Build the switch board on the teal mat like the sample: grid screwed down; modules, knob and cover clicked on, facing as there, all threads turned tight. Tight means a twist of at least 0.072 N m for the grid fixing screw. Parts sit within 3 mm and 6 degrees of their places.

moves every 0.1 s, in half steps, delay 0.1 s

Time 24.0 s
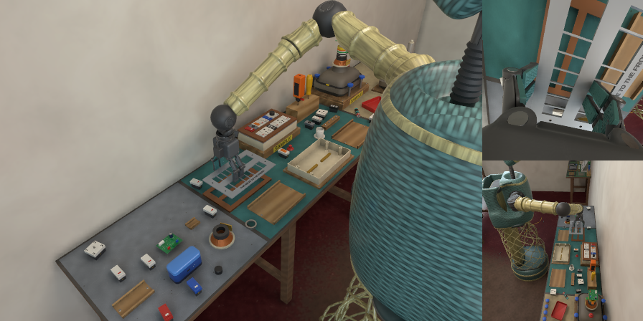C537 R476702510499600500573501432087e565585557

R602500547e605498531
R600498546e611502527
R602498547e616506523
R600500546e616508518
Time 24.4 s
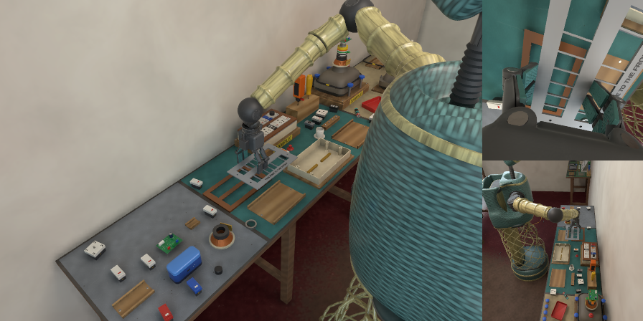C537 R498702520499600500573501432087e589584564

R600498546e616510512
R600500546e619514507
R600500546e624520500
R602500547e634530494
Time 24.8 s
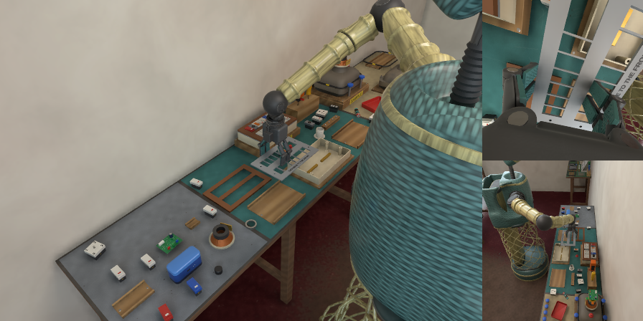C537 R520702530499600500573500432087e615586567

R600498546
R600500546
R597504547
R591512542
